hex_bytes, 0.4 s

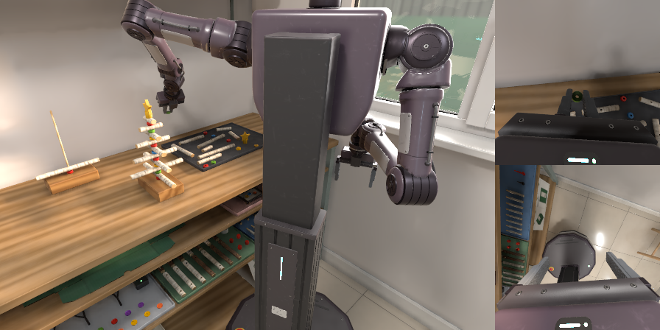R 385 588 988, 0 100 0, 90 0 -43, 110. L -367 432 1365, -35 75 57, 85 0 52, 19. Base. Camera 611, -1 47 88, 100 1 0

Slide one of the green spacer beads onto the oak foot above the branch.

800800800800800800000887398612887805761FFF800800800
